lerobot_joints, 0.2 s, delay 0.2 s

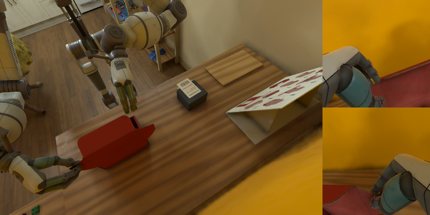R joints 23 28 -2 99 60 -64 25, 697 -236 179, 4 71 -70, 100 -6 -1, 0, tips 22 47 153, 30 65 153, 6 65 155. L joints 38 38 -54 128 -6 -69 73, 610 24 242, 46 -26 -85, -88 -3 -47, 33, tips 21 -31 153, 29 -85 155, 6 -85 154. Torso joints 561. Base. Camera 952 35 688, -49 18 -85, 50 86 -11
{"right_j1.pos": 22.8, "right_j2.pos": 27.7, "right_j3.pos": -2.2, "right_j4.pos": 99.0, "right_j5.pos": 60.2, "right_j6.pos": -63.7, "right_j7.pos": 24.7, "right_grip.pos": 0, "right_thumb_x.pos": 21.7, "right_thumb_y.pos": 46.8, "right_thumb_z.pos": 153.1, "right_index_x.pos": 29.5, "right_index_y.pos": 65.3, "right_index_z.pos": 153.5, "right_middle_x.pos": 6.0, "right_middle_y.pos": 65.1, "right_middle_z.pos": 154.5, "left_j1.pos": 38.0, "left_j2.pos": 38.0, "left_j3.pos": -53.8, "left_j4.pos": 128.0, "left_j5.pos": -6.2, "left_j6.pos": -68.5, "left_j7.pos": 72.8, "left_grip.pos": 28, "left_thumb_x.pos": 21.3, "left_thumb_y.pos": -31.5, "left_thumb_z.pos": 153.1, "left_index_x.pos": 29.5, "left_index_y.pos": -84.9, "left_index_z.pos": 155.0, "left_middle_x.pos": 5.8, "left_middle_y.pos": -84.7, "left_middle_z.pos": 154.4, "t1.pos": 560.6, "forward.pos": 0.0, "left.pos": 0.0, "turn_left.pos": 0.0}

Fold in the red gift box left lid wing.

{"right_j1.pos": 22.9, "right_j2.pos": 27.7, "right_j3.pos": -2.2, "right_j4.pos": 98.8, "right_j5.pos": 60.2, "right_j6.pos": -63.7, "right_j7.pos": 24.6, "right_grip.pos": 0, "right_thumb_x.pos": 22.9, "right_thumb_y.pos": 62.1, "right_thumb_z.pos": 147.9, "right_index_x.pos": 29.3, "right_index_y.pos": 60.2, "right_index_z.pos": 151.6, "right_middle_x.pos": 6.8, "right_middle_y.pos": 57.5, "right_middle_z.pos": 150.4, "left_j1.pos": 44.2, "left_j2.pos": 50.4, "left_j3.pos": -48.5, "left_j4.pos": 116.1, "left_j5.pos": 37.6, "left_j6.pos": -45.3, "left_j7.pos": 68.4, "left_grip.pos": 27, "left_thumb_x.pos": 21.4, "left_thumb_y.pos": -31.4, "left_thumb_z.pos": 153.1, "left_index_x.pos": 29.9, "left_index_y.pos": -84.5, "left_index_z.pos": 154.5, "left_middle_x.pos": 5.8, "left_middle_y.pos": -85.1, "left_middle_z.pos": 154.0, "t1.pos": 560.8, "forward.pos": 0.0, "left.pos": -0.1, "turn_left.pos": 0.0}
